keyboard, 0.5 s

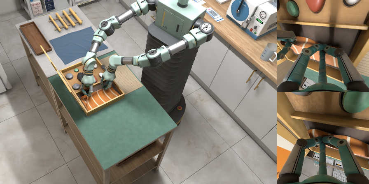R -216 1560 1086, -2 84 -54, 100 6 6, 1, tips 0 -10 145, 7 3 144, -8 3 144. L -104 1560 1162, -28 93 -25, 38 34 86, 0, tips 0 6 148, 6 -3 148, -8 -7 149. Base. Camera 1604, 7 81 59, 100 -9 0

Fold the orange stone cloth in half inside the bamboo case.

R> a1 f3 w2 x1 thumb 0 -1 0 L> a1 f2 w2 z18
